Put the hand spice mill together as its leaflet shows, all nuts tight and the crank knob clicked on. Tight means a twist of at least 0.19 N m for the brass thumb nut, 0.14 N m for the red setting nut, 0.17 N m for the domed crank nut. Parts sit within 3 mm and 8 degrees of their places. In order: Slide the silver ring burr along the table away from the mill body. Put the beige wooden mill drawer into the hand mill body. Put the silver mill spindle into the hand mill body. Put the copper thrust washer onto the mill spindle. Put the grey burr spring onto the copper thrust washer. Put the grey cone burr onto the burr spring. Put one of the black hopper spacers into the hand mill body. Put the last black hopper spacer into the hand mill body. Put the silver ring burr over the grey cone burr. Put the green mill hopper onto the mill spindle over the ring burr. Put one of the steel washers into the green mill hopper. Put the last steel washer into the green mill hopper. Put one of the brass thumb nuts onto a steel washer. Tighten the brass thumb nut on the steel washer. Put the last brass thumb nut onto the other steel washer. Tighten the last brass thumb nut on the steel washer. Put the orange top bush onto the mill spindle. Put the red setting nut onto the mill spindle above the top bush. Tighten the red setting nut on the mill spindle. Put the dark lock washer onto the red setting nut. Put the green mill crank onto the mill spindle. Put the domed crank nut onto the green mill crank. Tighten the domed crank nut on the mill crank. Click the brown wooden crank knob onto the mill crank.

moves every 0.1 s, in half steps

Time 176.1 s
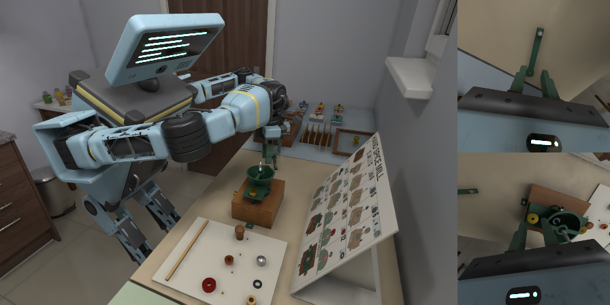C528 R528607435499600496520496402030e474561385 L545632497500600500400500508030e516569568

R500500500502386504500
R500500500501386506500e500502503
R500500500501386506500
R500500500502386504500
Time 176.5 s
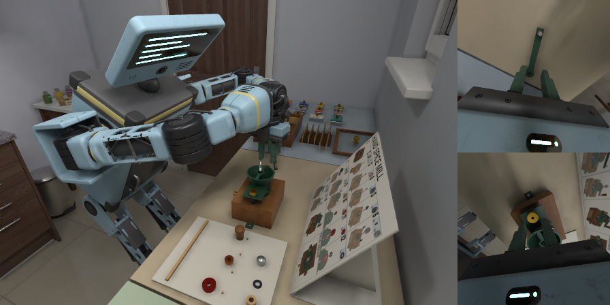C528 R528607435498600496586499450030e474562386 L545633497500600500400500508030e516569568

R500500500502386504500
R500500500502384504500e501504498
R500500503502386504500
R500500500502384504500
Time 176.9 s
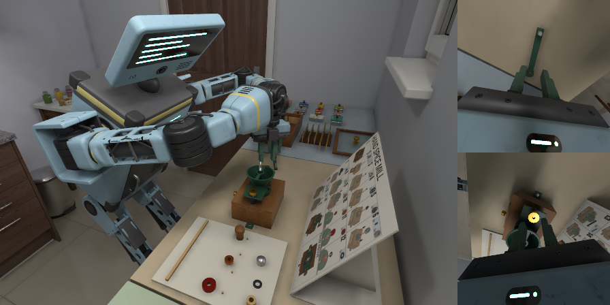C528 R528607435499600496595502531030e474564386 L545632497500600500400500508030e516569568

R500502500502386504500e501502498
R500500500502384504500
R500498500502386504500
R500498500502386504500e502506501
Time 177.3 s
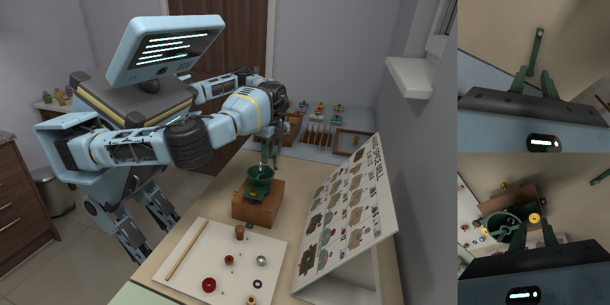C528 R528607435499600496540504591030e474565386 L545632497500600500400500508030e516570568

R500502500502384504500
R500502500502384504500e502502501
R500506500502392504500
R500524500500432503500
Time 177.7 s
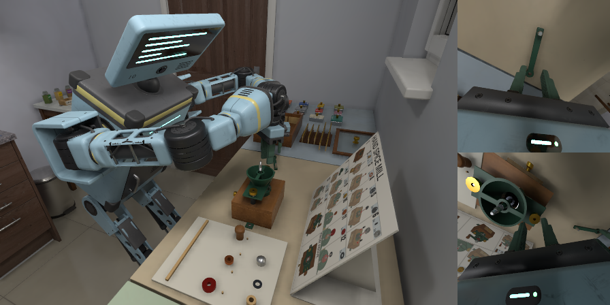C528 R529608435499600496460503591030e475566386 L545633497500600500400500508030e516569568

R500548500
R500544500500496500500
R500524500500500500484
hold
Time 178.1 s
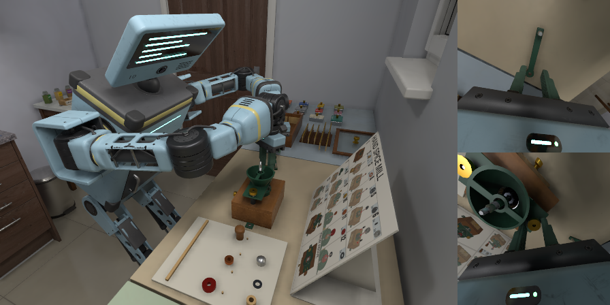C528 R528615435498600496449503586030e475571385 L545632497500600500400500508030e516569568

hold
hold
R501500498500508500500
R501500498500548497500e498492496
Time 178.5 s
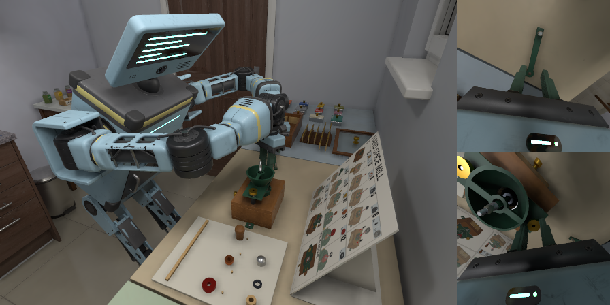C528 R528615436498600496451503587024e475571385 L545632497500600500400500508030e516569568

R501502498498590496500
R501502498498610496500
R501502498497614495500e498498499
R501502498497614495500
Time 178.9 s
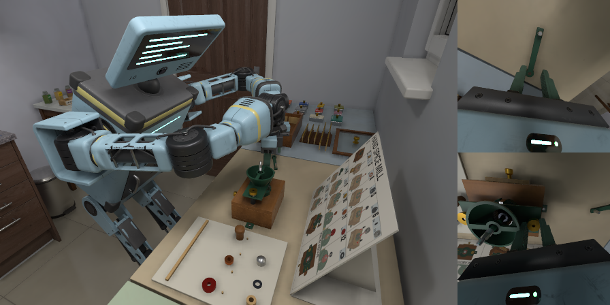C528 R529615436499600497522504597024e475570384 L545632497500600500400500508030e516569568

R500502500497616495500e500492503
R500502500497616497500
R500502500497614497500
R500502500498614496500e500496500
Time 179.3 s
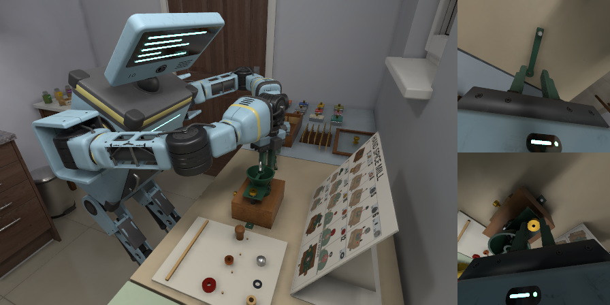C528 R528616435498600496588503548024e475570385 L545633497500600500400500508030e516569568

R500502500498616496500
R500500500498616496500
R500500500498616496500e500496500
R500500500499614494500
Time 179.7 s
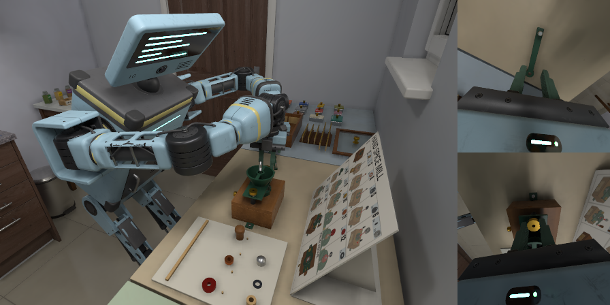C528 R528616436498600496594501466023e475569385 L545632497500600500400500508030e516569568

R501500498498614493500
R501500498497616495500e498494499
R501500498497614495500
R501500498497614495500
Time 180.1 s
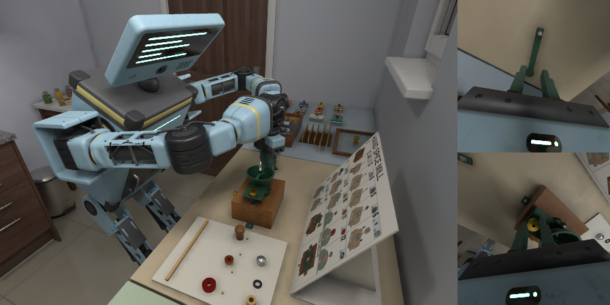C528 R528616436498600497537498407023e475568384 L545632497500600500400500508030e516569568

R501500498497616495500e498492499
R501500498495616496500
R501500498495616496500
R501500498495616496500e497492500
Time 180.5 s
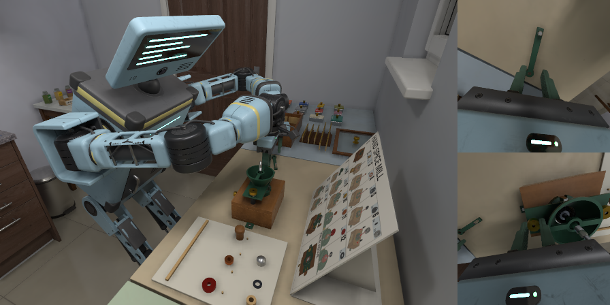C528 R528616436498600497455496411023e474568384 L545632497500600500400500508030e516570568

R501500498497614495500 Le500496500
R501500498497614495500
R501502498497616495500
R501502498498614496500e498492499
